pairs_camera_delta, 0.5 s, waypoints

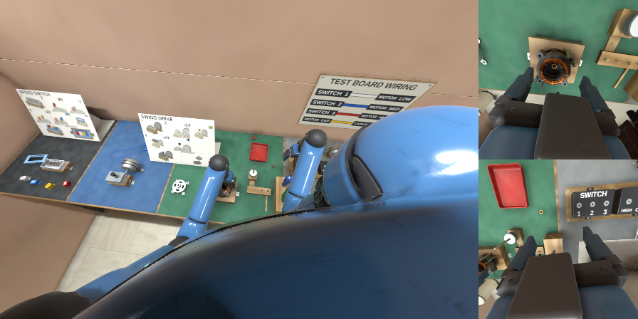R 280 -9 797, 0 29 96, 100 2 -1, 94. L -77 123 811, 0 48 88, 98 15 -8, 93. Base. Camera 1740, 0 -49 -87

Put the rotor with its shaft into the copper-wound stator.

R: position x=+0 y=+0 z=+0 | L: position x=+95 y=-40 z=+15 rotation rx=+3.5 ry=+10.6 rz=+15.7 grip=-65
